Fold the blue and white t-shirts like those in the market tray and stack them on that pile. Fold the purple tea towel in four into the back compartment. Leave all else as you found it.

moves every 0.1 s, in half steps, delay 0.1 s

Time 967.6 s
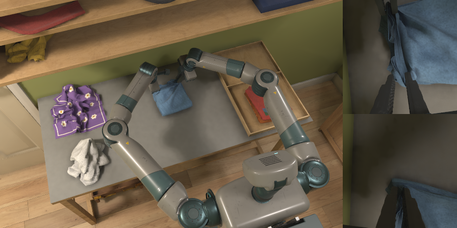C560 R499837495473594521534529410020e593771441 L466837482505595530534526410021e432770382

R500504509504500500500 L500504509504500500500
R492502529507500499500 L492502529510502498500
R487498547512500499500 L487498547514502498500
R485488555515502501500 L483488554516502499500
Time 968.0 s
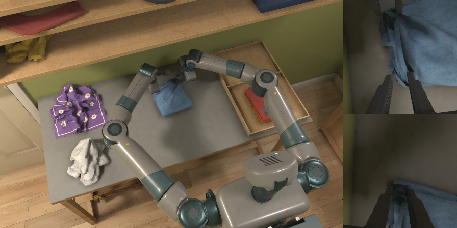C560 R498837498474594524534532411030e590772441 L465838485506594533534529411030e432772382

R487462543515502501500 L487460543513500500500
R494438524511502501503 L492436525511498501503e510476507
R500434500504500497500 L491432500504492502500e507462504
R505448482496502495503e477470488 L485444481496486503500e504462502
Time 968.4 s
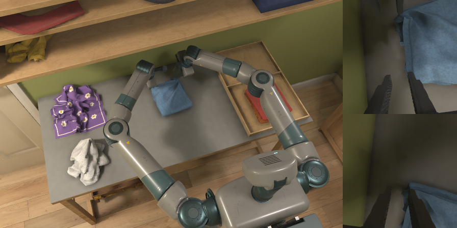C560 R496830504474592530533537413033e587768439 L463830491506592539535535413033e433769383

R505468464490502493500 L470462462489480503500
R504476453488502492503 L457472448486478502503
R505482437489502490500 L446478431486478502500
R506482429489502490500 L439480419486478502500
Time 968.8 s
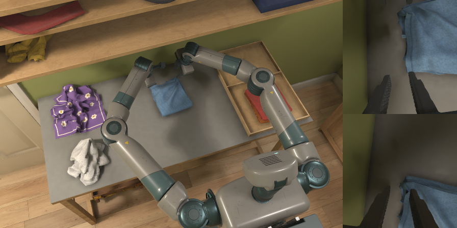C560 R496826498478594525534531411039e586764438 L457825484501594534544530415036e431764379

R507484422488504489500 L434482410486478502500
R506488420487504491505 L433482407483478502504
R507492422487504491500 L437482409483478502500e467482456
R506494424487502491500 L442482411484478501500e468484457
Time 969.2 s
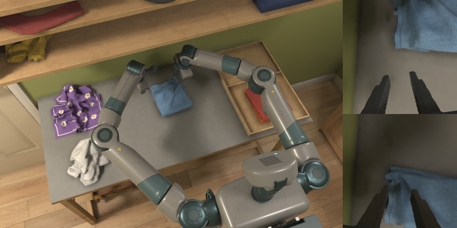C560 R497824485484597519533523409044e586761438 L446823470496597526554524419040e423762371

R506496429487502491500 L449482415487478500500e469484455
R504498432489500490500 L455480418488478496504
R502502436489500490500 L459482418489478494500
R503506438491498491503 L463480420489478494500
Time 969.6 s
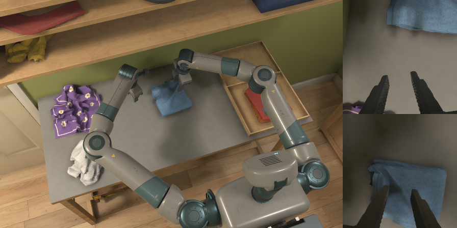C560 R497824474489599513534516407044e585759437 L438820456495598519564518425044e417759362

R502508440489500490500 L465480419491478495500
R502510440490500493500 L466480417491478495503
R500514439488500492500 L469480416492478494500
R502516440491500491500 L470480415492476494500
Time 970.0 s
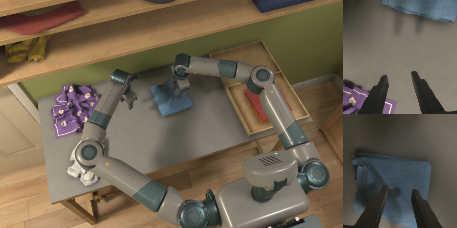C560 R497826465494600508534509407047e583759437 L431817443495599514573513433047e412759352

R500520439489498490500 L473482414492476494500e475494444
R499522441491500491500 L474482415491478495503
R499520450492500494500 L480484426491482495500
R500514462494500495500 L485486443493486496500
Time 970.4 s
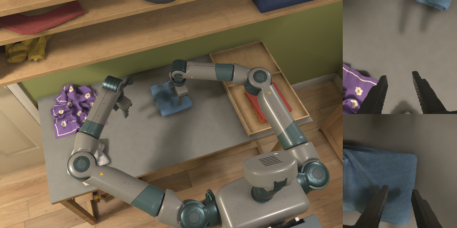C560 R496829456499600502535503406047e580761436 L426815430497600509581508442050e407758342

R502508479 L493492465
hold
hold
R504498497
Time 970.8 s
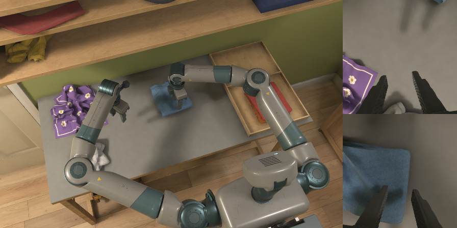C560 R496831453500600501535501406047e580761436 L425814426498600507583506445050e406758339

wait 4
L503496499
R503496499
hold
hold
hold
R501506498
R502516501
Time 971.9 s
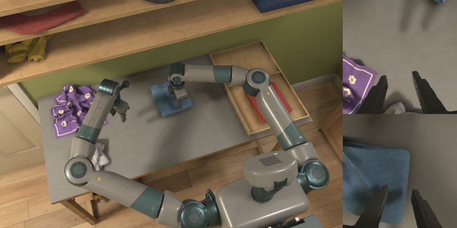C560 R496830453500600501535500406047e580761436 L425814426498600507583506445050e406758339

R502532501
R502544501
R502552501
R501552498499500502500
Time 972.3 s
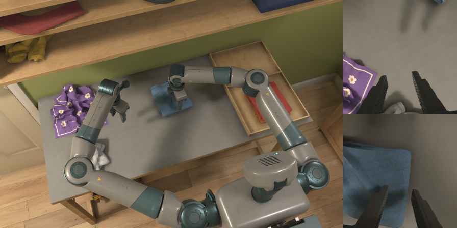C560 R496836453500600500535500406047e579765436 L425814426498600507583506445050e406758339

R503544499
R503534499
R503520499
R503508499500500500500
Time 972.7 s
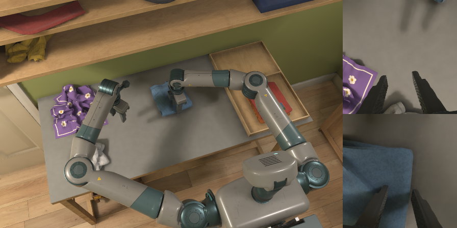C560 R496843454500600500535500406047e579769437 L425814426498600507583506445050e406758339

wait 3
R503502499
hold
hold
R503502499
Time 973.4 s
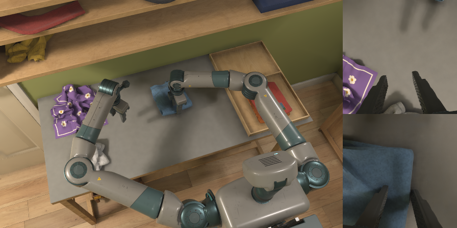C560 R496844454500600500535500406047e579769437 L425814426498600507583506445050e406758339

hold
R503502499500500500494
hold
R502504496
hold
R504502497498500499493
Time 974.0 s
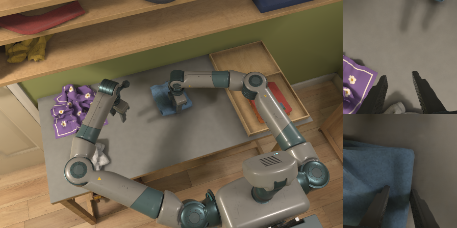C560 R496844454500600501535501406041e579769437 L425814426498600507583506445050e406758339

R504502497
R504502497498500499493
hold
R502504496500500500497
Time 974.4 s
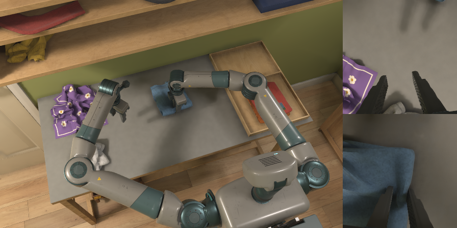C560 R496844454500600500535500406028e579769437 L425814426498600507583506445050e406758339

hold
R502502496500500500495
hold
R505502496498500499492
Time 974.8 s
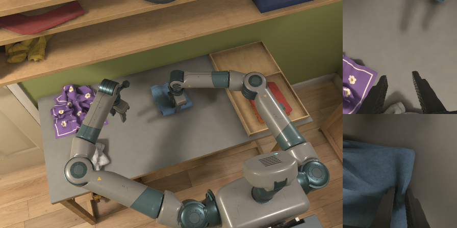C560 R495844454500600501535501406021e579769436 L425814426498600507583506445050e406758339

R505504496
hold
hold
R504502497498500499493
R504502497498500499493
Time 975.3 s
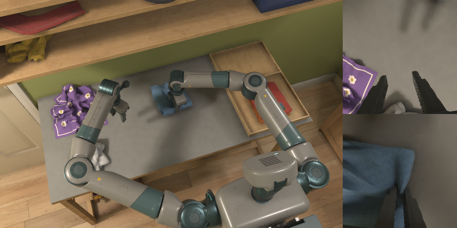C560 R496844454500600500535500406007e579769437 L425814426498600507583506445050e406758339

hold
hold
R502504496
hold
R502502496
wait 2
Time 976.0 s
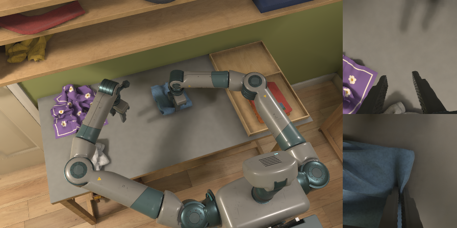C560 R496844454500600500535500406007e579770436 L425814426498600507583506445050e406758339

R504504497
hold
R504502497
hold
hold
hold
R502504496
hold
R502502496
hold
hold
R504504497
hold
R504502497
hold
hold
hold
R502504496
hold
R502502496
hold
hold
R504504497
hold
R504502497
hold
hold
hold
R502504496
hold
hold
R504502497
hold
hold
hold
hold
R502504496
hold
hold
R504502497
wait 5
R502504496
hold
hold
hold
R503502499
R502490501
R500474504
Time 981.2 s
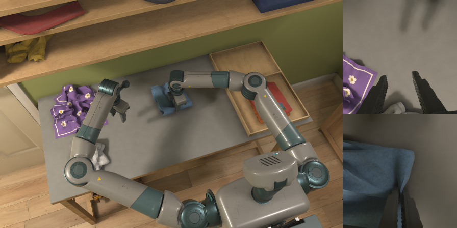C560 R496844454500600500535500406007e579770436 L425814426498600507583506445050e406758339

R500448509
R499426511
R500412509501500503500
R501408503504500502500
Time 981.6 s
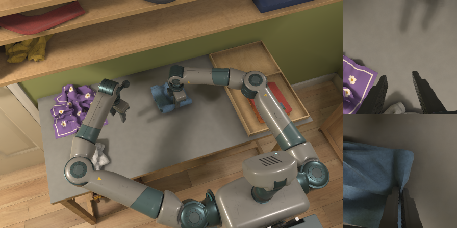C560 R495837455500600500535500406007e578766436 L425814426498600507583506445050e406758339

R505408494505502503500
R509410482508504502500
R513412471507506504500
R518414462510508503500
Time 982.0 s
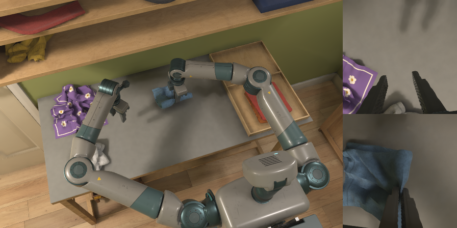C560 R496820454499600504533504406007e581756435 L425814426498600507583506445050e406758339

R522414457510508503500
R522416453510508503500
R523420451507516504500
R525424452503524504500
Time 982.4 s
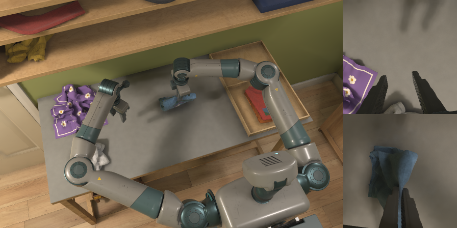C560 R499807447497600509528510405007e586746434 L425814426498600507583506445050e406758339

R528426451500534504500
R533426450498540504500
R537428447498542504500
R539430446498544504500
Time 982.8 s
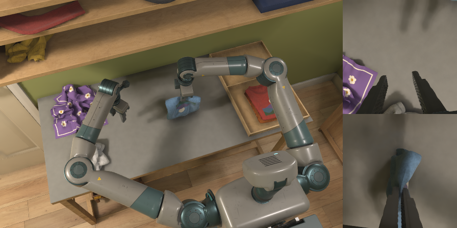C560 R502797440497599510511510401007e589739432 L425814426498600507583506445050e406758339

R541434442498544504500
R544436442498542504500
R540446449498536504500e529454483
R533460458498528504500e523462485
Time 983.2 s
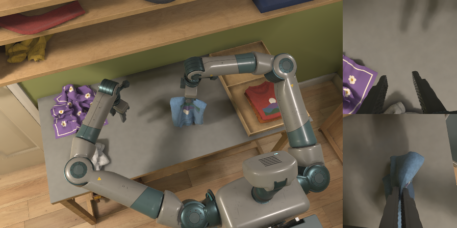C560 R508786431497599510487510401006e594731430 L425814426498600507583506445050e406758339

R520476474e514478491
R511488488
R505494496498504499500
hold
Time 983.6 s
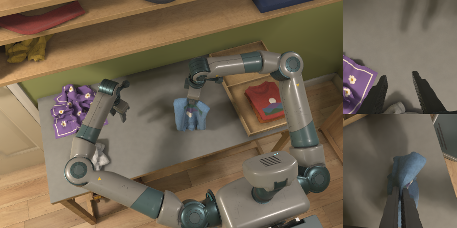C560 R511783427496599510477509403006e598726428 L425814426498600507583506445050e406758339

hold
R504498497
hold
hold
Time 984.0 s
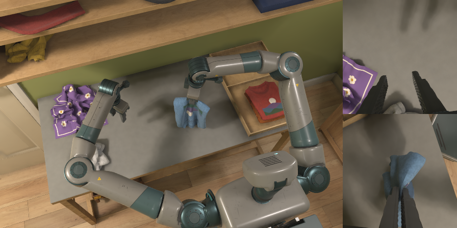C560 R511783427497599510477509403006e598725428 L425814426498600507583506445050e406758339

hold
hold
hold
hold
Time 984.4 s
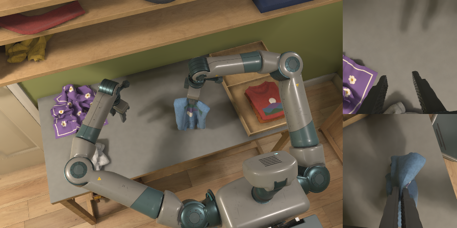C560 R511783427497599510477509403006e598725428 L425814426498600507583506445050e406758339

hold
hold
hold
hold
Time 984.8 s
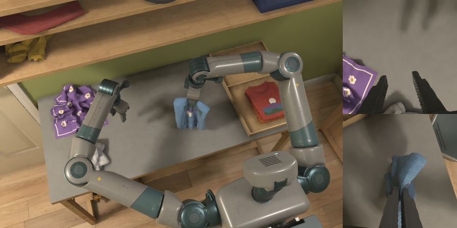C560 R511783427497599510477509403006e598725428 L425814426498600507583506445050e406758339

hold
hold
hold
hold
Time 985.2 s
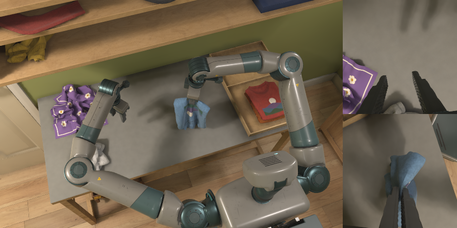C560 R511783427497599510477509403006e598725428 L425814426498600507583506445050e406758339

hold
hold
hold
hold
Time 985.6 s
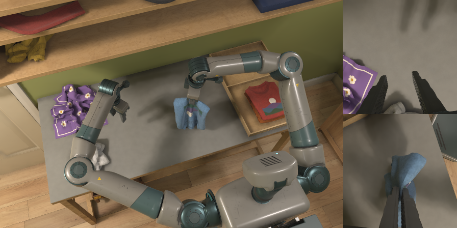C560 R511783427497599510477509403006e598725428 L425814426498600507583506445050e406758339

hold
hold
hold
hold
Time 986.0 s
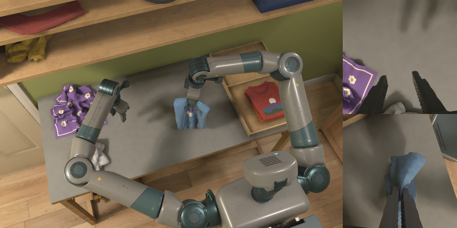C560 R511783427497599510477509403006e598725428 L425814426498600507583506445050e406758339

hold
hold
hold
hold
hold
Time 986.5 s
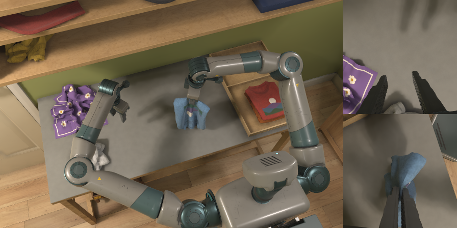C560 R511783427497599510477509403006e598725428 L425814426498600507583506445050e406758339

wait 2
R503498499501506503500
R504498502500512504500
R504498505499524506500
R503498506499534506500
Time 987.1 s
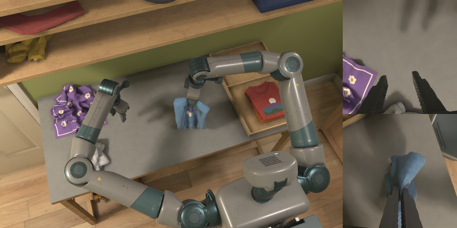C560 R511783427496599510474509404006e598725428 L425814426498600507583506445050e406758339

R503498508498540508500
R502498510498542508500
R503498511498542508500
R502500513498544508500
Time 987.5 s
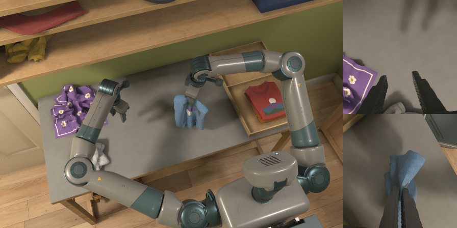C560 R511783429494599510453506412006e600724428 L425814426498600507583506445050e406758339

R502500513500544509500
R502500513499544511500
R502498513499542511500
R502498514497542510500
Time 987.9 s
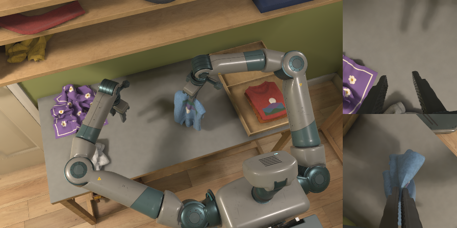C560 R512783431492599511433502426006e602723428 L425814426498600507583506445050e406758339

R502498514498542508500
R502500514498544508500
R502500514498544508500
R501500516500544509500
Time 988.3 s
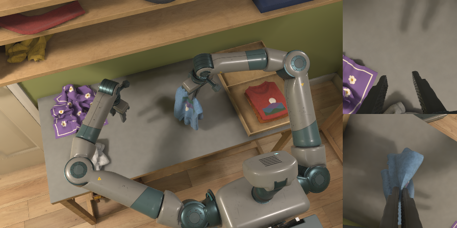C560 R511783433490599512417498444006e603722427 L425814426498600507583506445050e406758339

R502500517499542511500
R502500517499542511500
R502502519498542512500
R502502519498542512500
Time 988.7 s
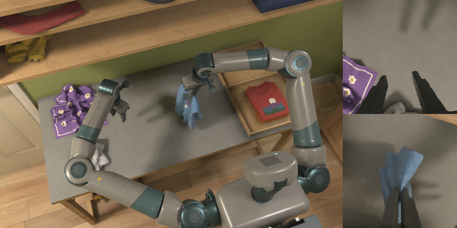C560 R511784436488598514406493466006e605721427 L425814426498600507583506445050e406758339

R501502521497542514500e510496498
R501502521497542514500
R500504522497542514500
R500504522498542512500
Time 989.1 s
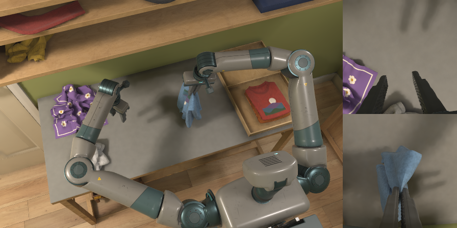C560 R511784440484597515402485489006e608721427 L425814426498600507583506445050e406758339

R501506525498542512500
R500506527500542513500
R500508527499542515500
R498508526499540515500
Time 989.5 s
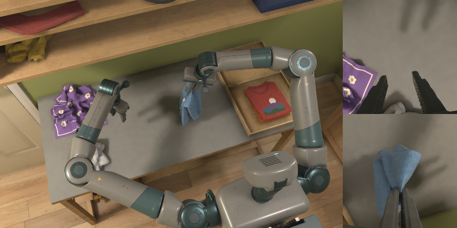C560 R510786444481596519403478512006e609720427 L425814426498600507583506445050e406758339

R498510526497540514500
R498512526498540512500
R496512525498542512500
R496514525498542512500
